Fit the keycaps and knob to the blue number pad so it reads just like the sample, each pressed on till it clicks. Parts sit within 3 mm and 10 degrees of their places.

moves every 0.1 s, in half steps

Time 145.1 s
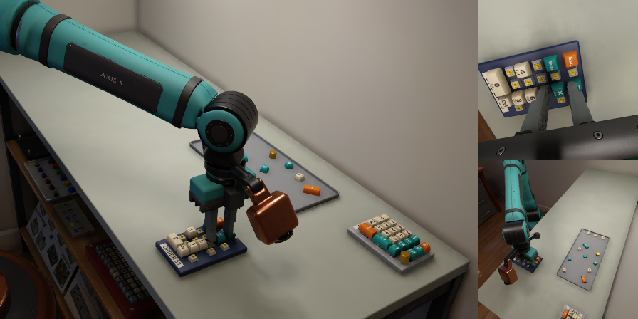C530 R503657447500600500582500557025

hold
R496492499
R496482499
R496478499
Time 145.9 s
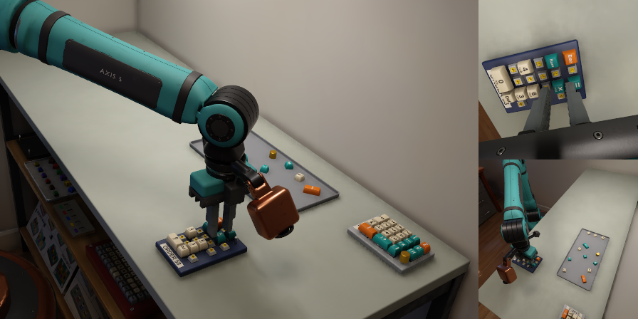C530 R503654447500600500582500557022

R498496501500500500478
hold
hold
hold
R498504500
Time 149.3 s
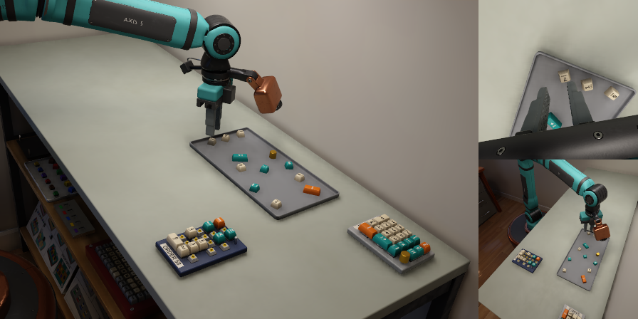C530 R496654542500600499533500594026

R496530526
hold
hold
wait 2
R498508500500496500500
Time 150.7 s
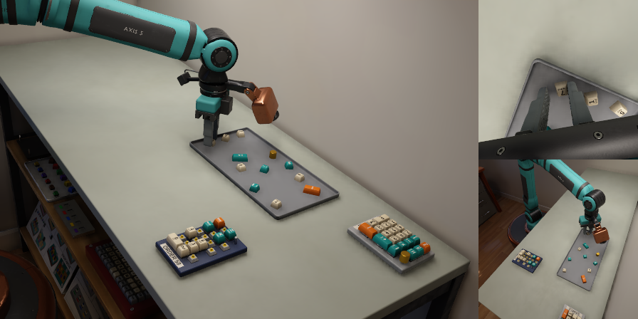C530 R494660541500600500529500596026

R494498488
R498504500
R502510509
R502510511
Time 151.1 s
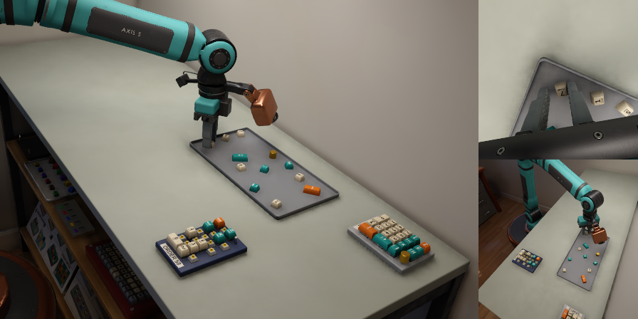C530 R494661540500600500529500596026

R501508506
hold
R498500500500500500474
hold
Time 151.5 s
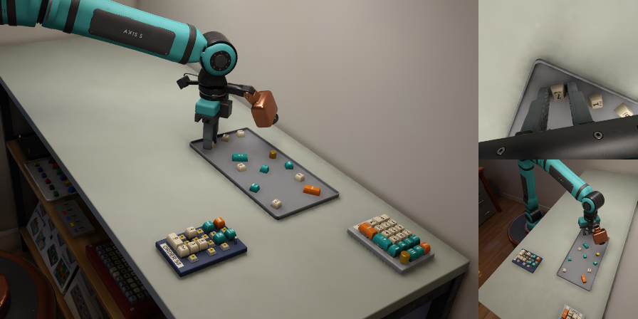C530 R494662541500600500529500596026

hold
hold
R498494500
R498482500
R497466497
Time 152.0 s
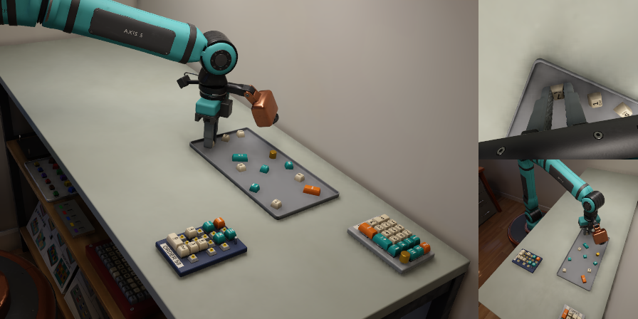C530 R494661541500600500529500596017

R496448481500494500500
R498438456500488500500
R497438423500478500500
R496446394500470500500
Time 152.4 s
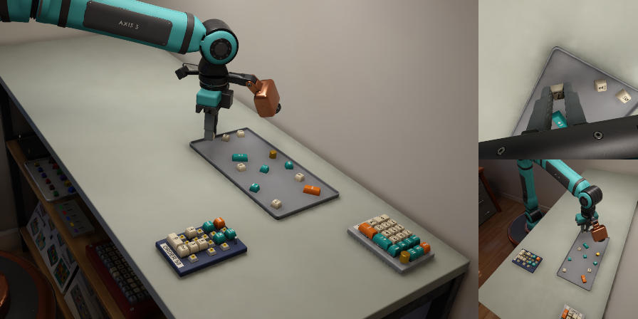C530 R494653534500600500522500597017

R495458363500460500500
R495470345500456500500
R496484333500452500500
R495492328498450500500
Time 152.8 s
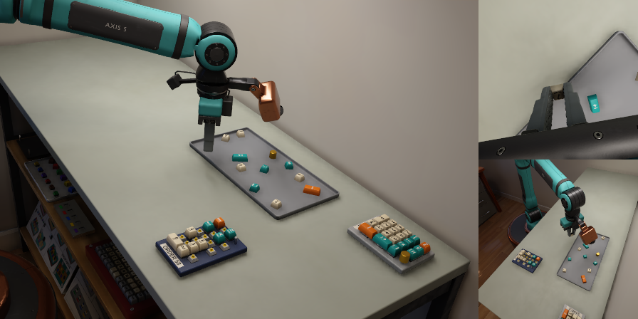C530 R494648510500600501499499600017

R493496326498450500500
R493496326498450500500
R494498324498450500500
R495500328498450500500
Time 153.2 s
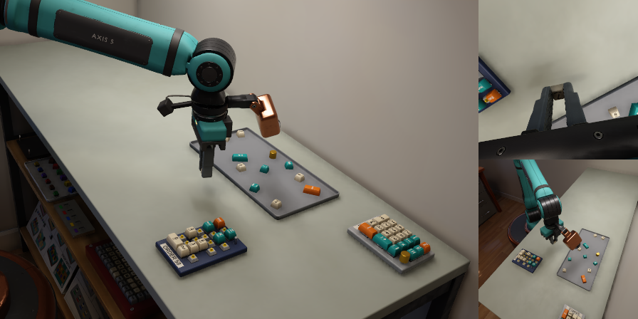C530 R494648483500600501472499596017

R495502337498452500500
R495504353498458500500
R496508376498464500500
R496510401498472500500
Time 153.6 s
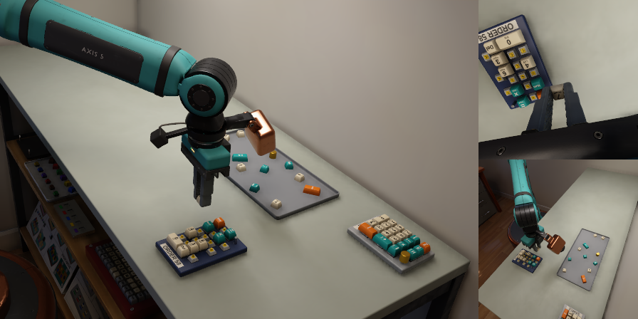C530 R494649460500600500451500587017

R496514429498480500500
R497514452498486500500
R496510474
hold
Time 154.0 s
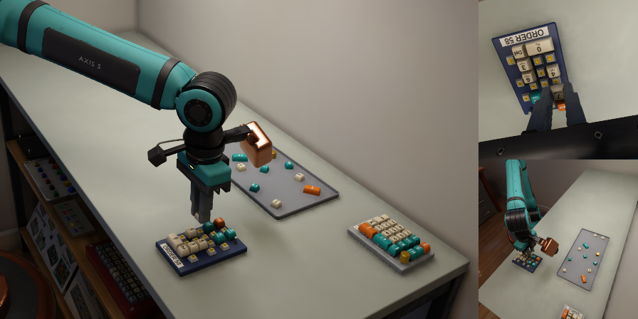C530 R493652452500600500444500583017

hold
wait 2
R498508500
R499516498
R499524498
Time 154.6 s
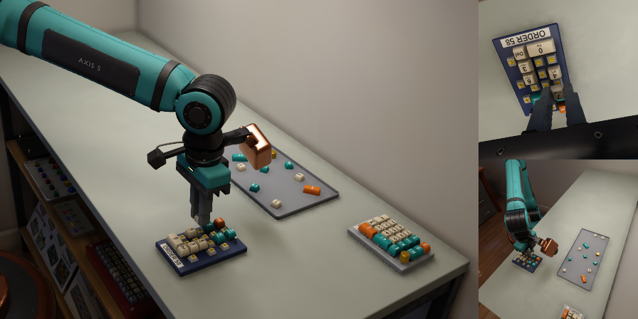C530 R493653452500600500444500583017

R498524500
R498518501
R498512501
hold
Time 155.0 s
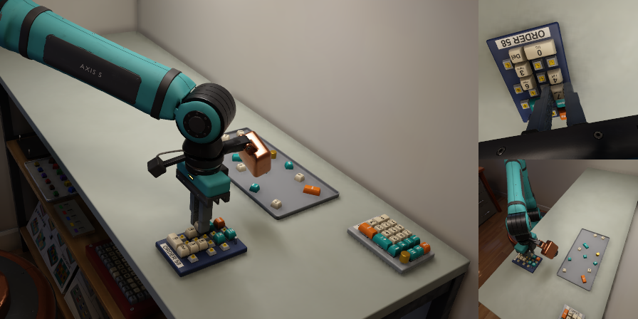C530 R493657452500600500444500583017

hold
hold
hold
R498498501500500500510
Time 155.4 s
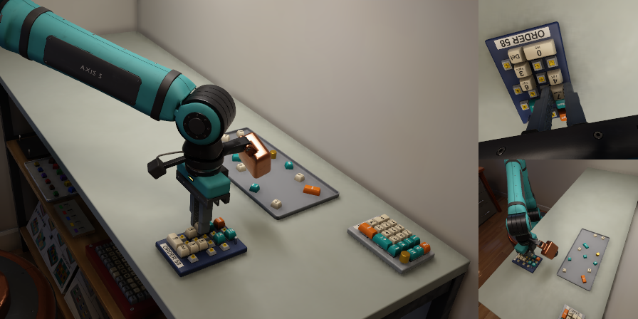C530 R493657452500600500444500583019

R498498501500500500505
hold
hold
R498490500
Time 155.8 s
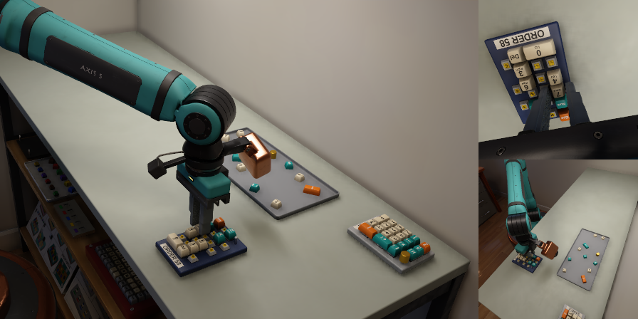C530 R493657452500600500444500583022

R498480500
R498476500
R498480501
hold
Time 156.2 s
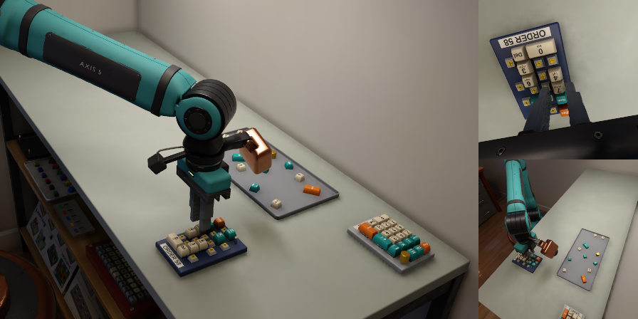C530 R494654452500600500444500583022

hold
hold
R498496500500500500478
hold
hold
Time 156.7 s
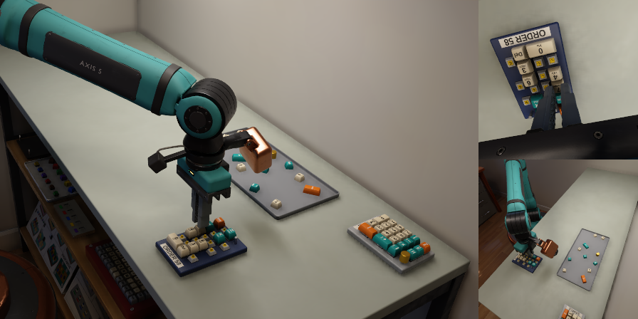C530 R494654452500600500444500583009

hold
R498504501
R496516501
R496528501
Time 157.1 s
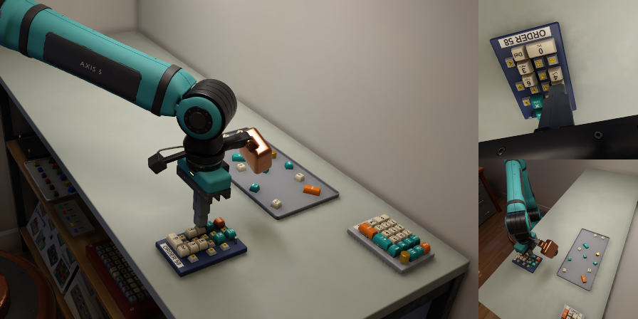C530 R494655452500600500444500583000

R498534501
R498530501
hold
hold
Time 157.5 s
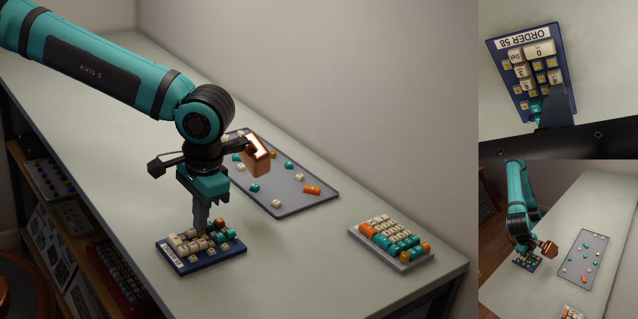C530 R493657452501600499444501583000

hold
R498496501
R499472504501498502500
R512458517502486500500
R527450535500470500500
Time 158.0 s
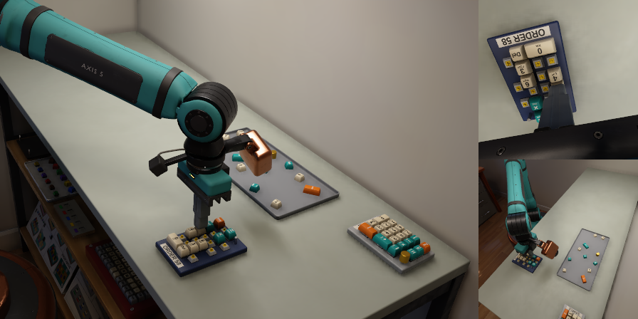C530 R494655452500600500442500582000

R551458561500446498500
R574468581500426500526
R595478604500406500500
R608484620500392500500
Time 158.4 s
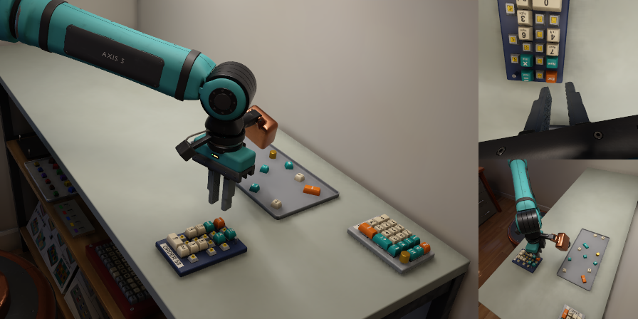C530 R504649463500600500418500557026

R616490630500384500500
R619494632500380500500
R621498633502380500500
R621502633502382500500
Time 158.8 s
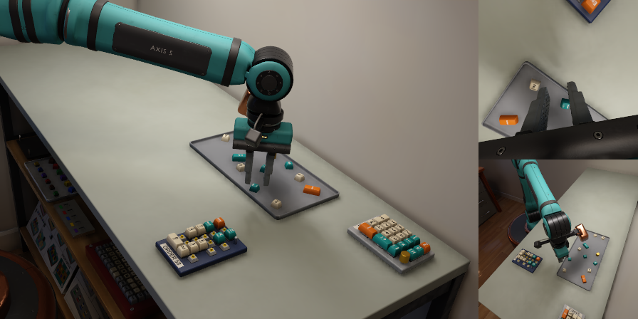C530 R523648483500600499400500497026

R613508625502388500500
R603514614500398498500
R585520594500414498500
R567526575500432498500
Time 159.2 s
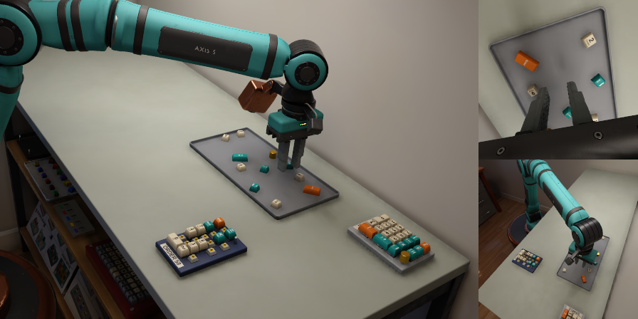C530 R540650502500600500418500443026

R547532554500450500500
R532536538500466500500
R517528523
hold
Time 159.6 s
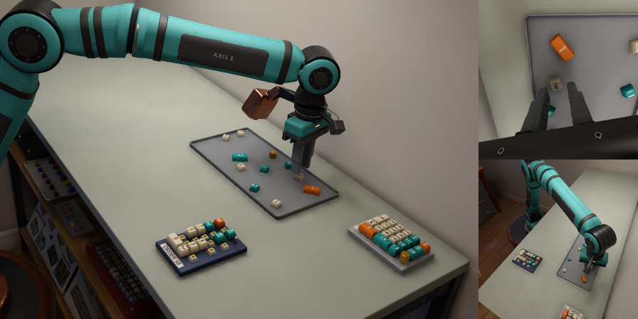C530 R546655509500600499433499426026

hold
hold
hold
R498508500500498500500
R500518500
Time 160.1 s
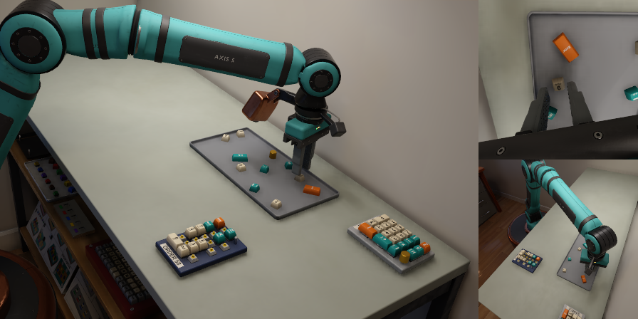C530 R547657510500600500434500425026

R500526500
R500526500
R498520501
hold
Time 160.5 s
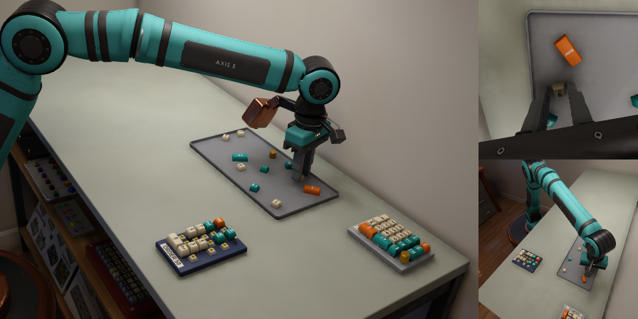C530 R547661510500600500435500424026

R496504501
R498498500500500498474
R498498500
hold
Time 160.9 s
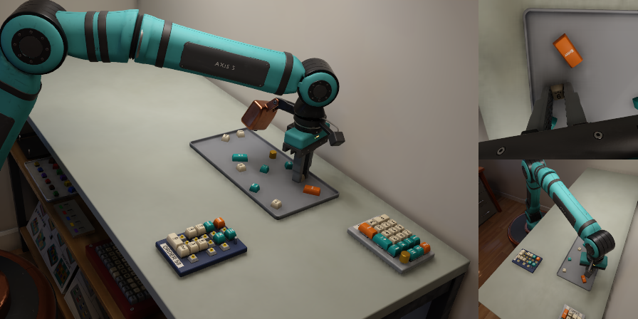C530 R547662510500600500435500424017

R498498501500500500500
R498494501
R498482501
R496466499500502500500
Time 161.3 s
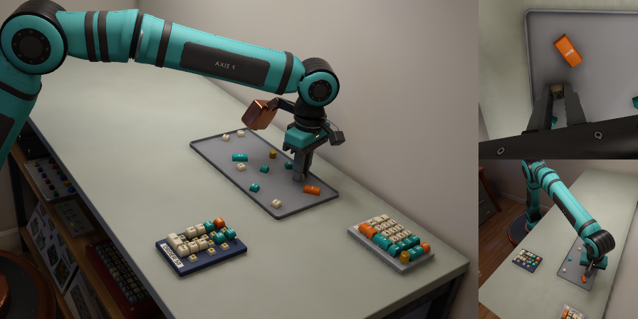C530 R547661510500600500435500424017

R485446486500512500500
R472436469500526500500
R456438442500546500500
R440444422500562500500
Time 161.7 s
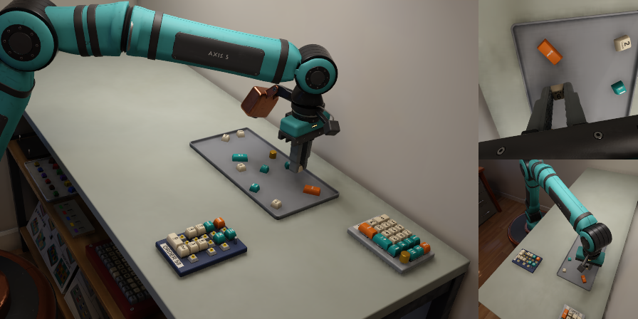C530 R543653504500600500424500435017

R424458402500578500500
R411472387500590500500
R405482377500598500500
R402490374500602500500
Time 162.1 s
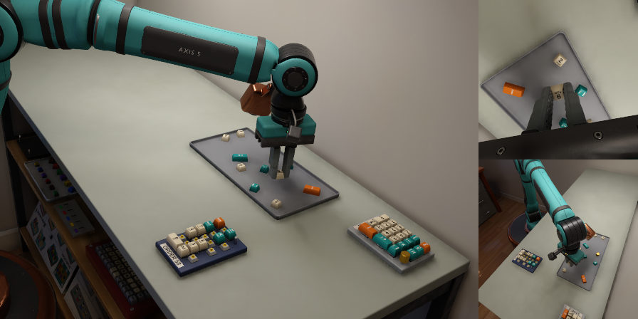C530 R530649487500600500403500478017

R402494373500602500500
R402496374498602500500
R402498374498602500500
R404498375498602500500
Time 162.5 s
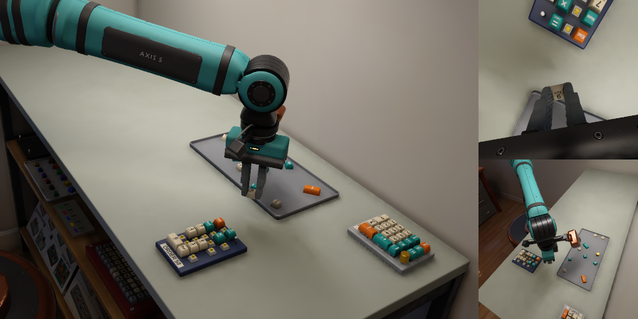C530 R515648467500600500406500533017

R408502382500596500500
R416504392500586500500
R430506412500572500500
R445508430498558500500
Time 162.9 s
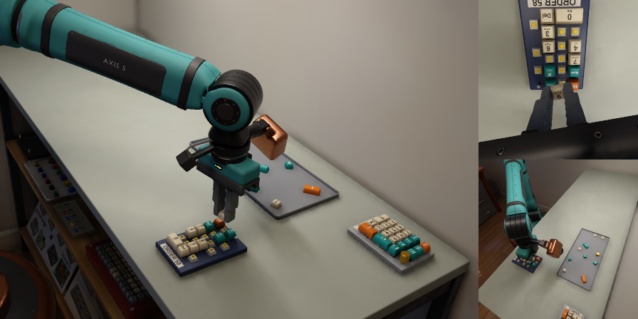C530 R503649450500600501431500572017

R458512449498542501500
R471512465498528501500
R482510479500516500500
R490504491500508500500
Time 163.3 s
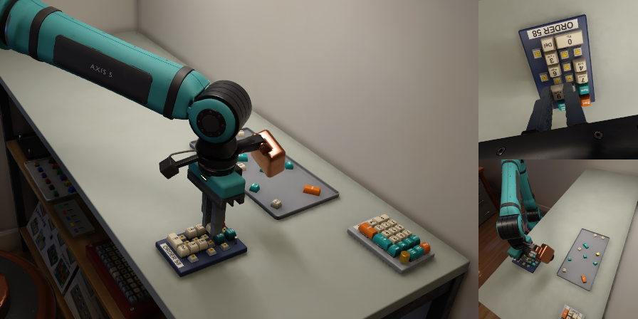C530 R499651444500600500443500582017

hold
hold
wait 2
R498508500
R498518500
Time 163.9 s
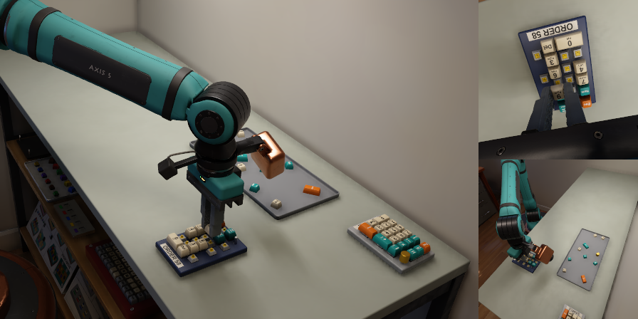C530 R499652444500600500444500583017

R498524500
R498524500
R498518501
R498512501
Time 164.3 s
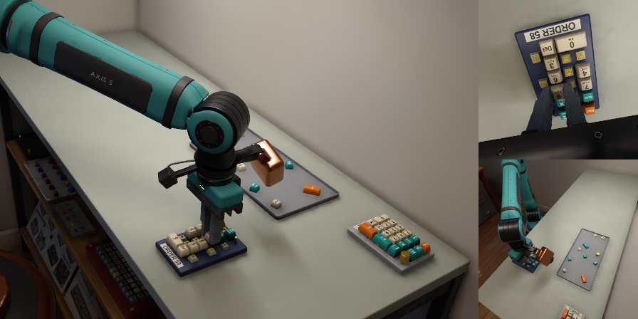C530 R499656444500600500444500583017

hold
hold
hold
hold
R498496500500500500510
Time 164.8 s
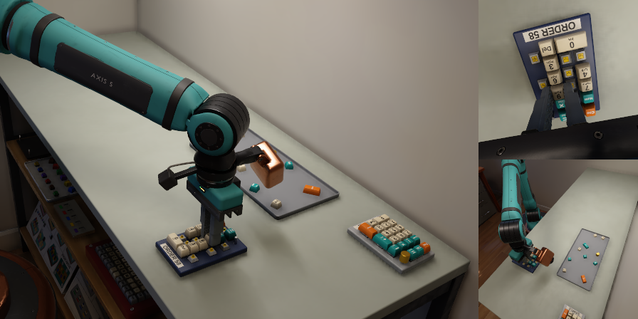C530 R499657444500600500444500583017

R498496500500500500505
hold
R498498501
hold
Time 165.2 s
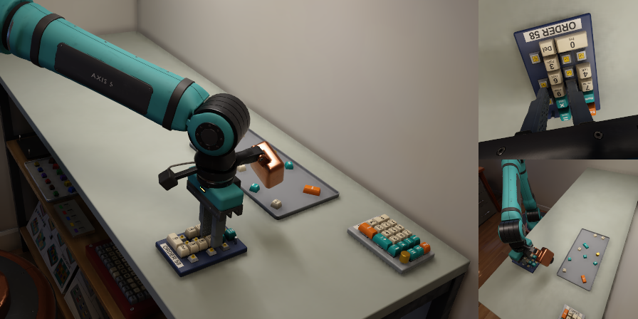C530 R499657444500600500444500583027

hold
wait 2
R498490501
R498480501
R498476500
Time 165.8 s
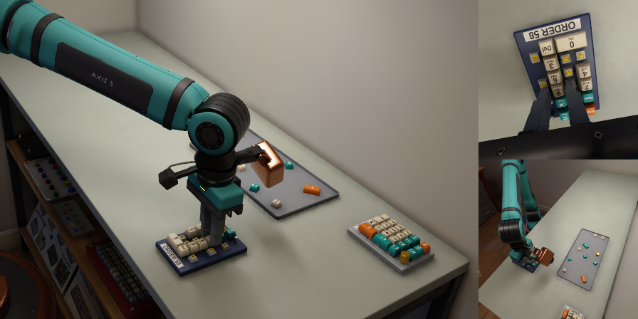C530 R499656444500600500444500583022

R496480499
hold
hold
R498496501
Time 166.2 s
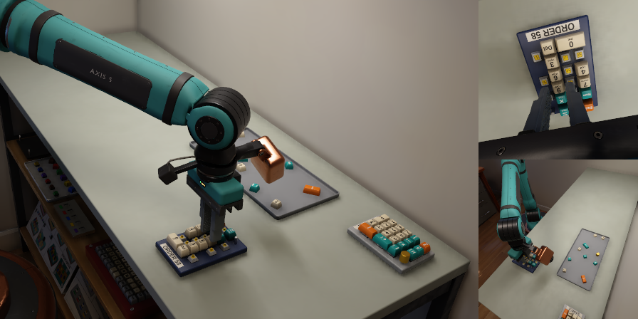C530 R499654444500600500444500583022

R498496501500500500478
hold
hold
hold
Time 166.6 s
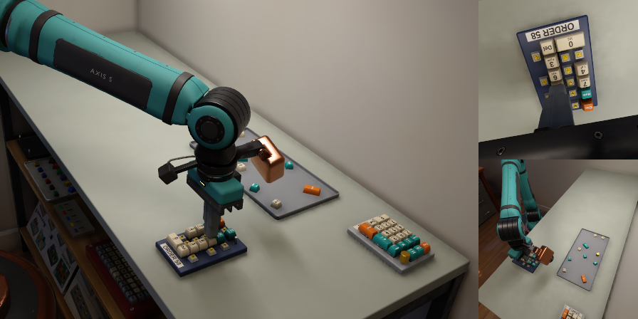C530 R499654444500600500444500583000

R498504500
R498516500
R498526501
R498534501
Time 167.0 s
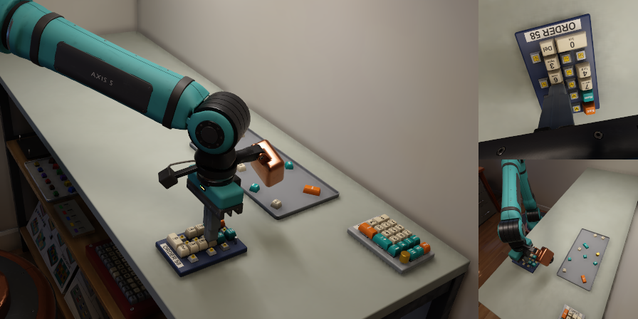C530 R499657444500600500444500583000

R498528501
R498524501
R498524501500500500500
hold
hold
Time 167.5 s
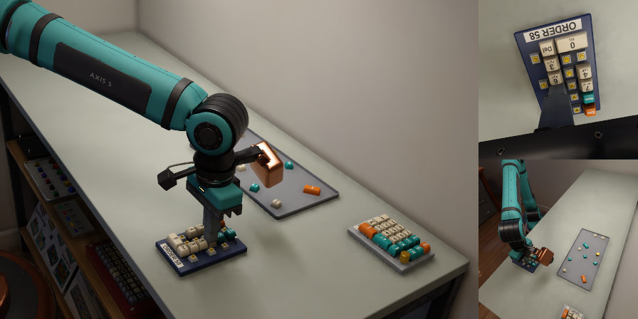C530 R499657444501600500444501583000

hold
R498496501
R499472504
R501458521500492500500
R503450542500484500500
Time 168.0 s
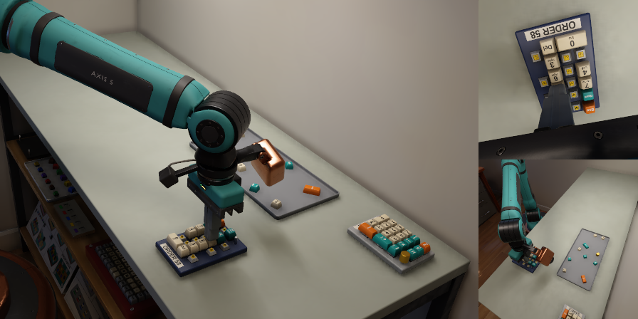C530 R499655444500600500443500582000

R507456574500474500500
R514468600500466500540
R520478628500456500540
R523484647500448500535
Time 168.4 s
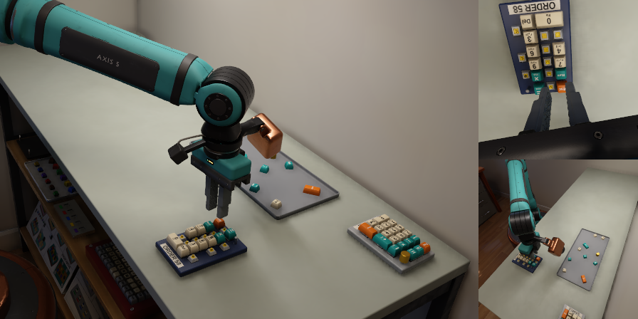C530 R501649458500600500430500572032

R525490658500444500500
R526494662502442500500
R525496664502442500500
R525498664502442500500
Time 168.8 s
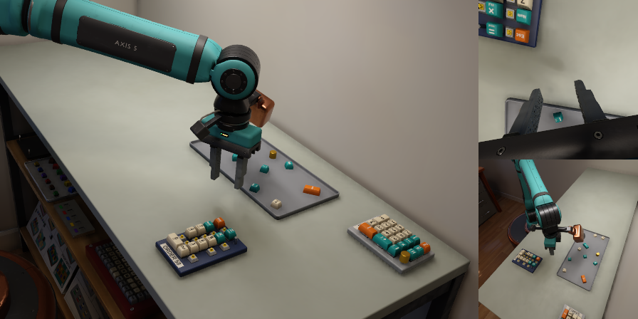C530 R505648482500600499412500547045

R525500664502442499500
R526502662502444499500
R524506653502446499500
R521512640502452500500
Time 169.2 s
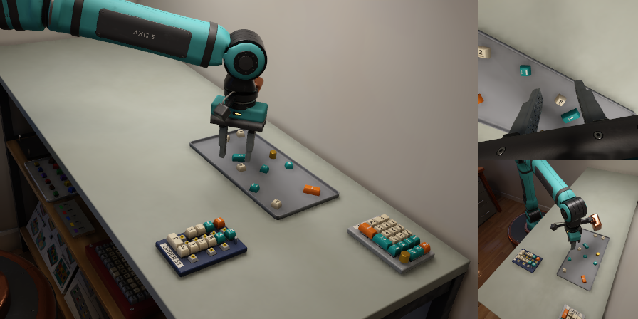C530 R510649508500600500402500518045

R518520617500458500500
R513528593500468500500
R511534568500476500500
R506536546502484500500
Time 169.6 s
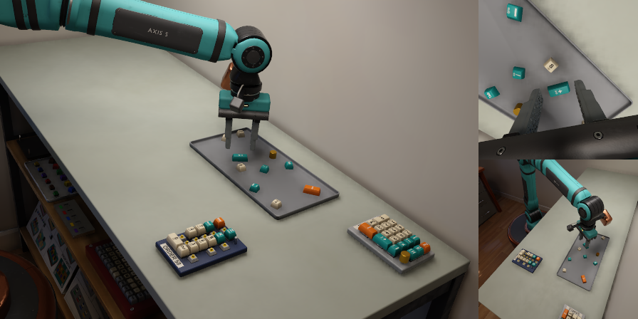C530 R512653524500600499400500498045

R502528527
hold
hold
hold
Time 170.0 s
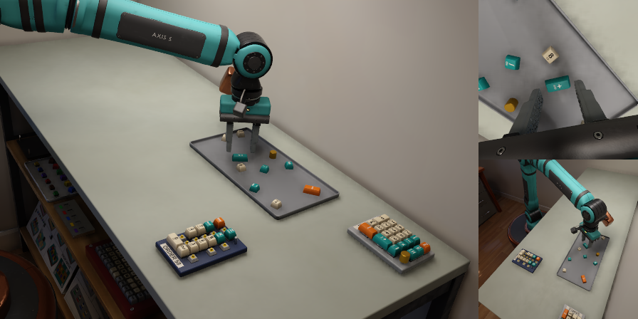C530 R513657527500600500400500494045

hold
R498508500
R500518500
R500526500
R498526500
